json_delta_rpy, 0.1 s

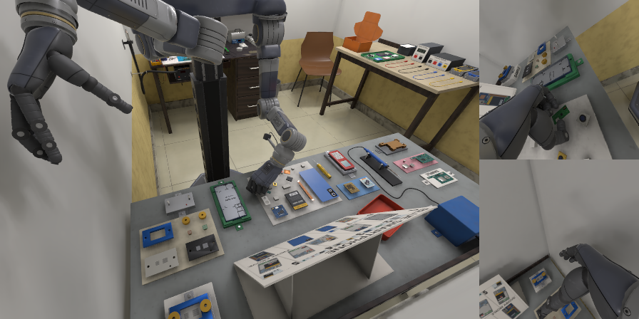R 612 -332 472, 38 43 -82, 58 -80 -15, 96, tips 15 -12 123, 21 106 124, 4 106 125, -13 107 122, -28 104 102. L 459 38 0, 0 -3 -100, -24 97 -3, 13, tips 17 -27 106, 18 -67 107, 6 -43 74, -10 -40 66, -21 -39 59. Base. Camera 933 -218 654, -69 25 -68, 34 94 1

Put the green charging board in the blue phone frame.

{"left": {"grip": 0.10, "thumb": {"thumb_x": 0.3, "thumb_y": -5.9, "thumb_z": -0.5}, "index": {"index_x": 0.0, "index_y": 5.0, "index_z": 0.0}}}
